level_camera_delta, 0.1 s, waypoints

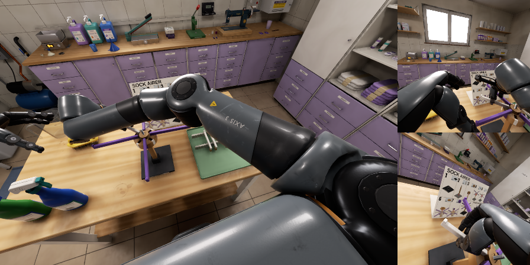R -318 465 408, 1 100 2, 47 -2 88, 15, tips 17 31 124, 25 62 125, 6 62 125, -13 41 58. L -480 336 269, 63 72 30, 27 16 -95, 96, tips 17 13 122, 29 -106 123, 6 -107 125, -18 -107 121. Base. Head -20 52. Camera 715, 0 78 62, 100 0 0

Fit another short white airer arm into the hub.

R500499500500500499501t500500500i500501500m500500500r500499507 L500500500500499500500 B500500500 E502498
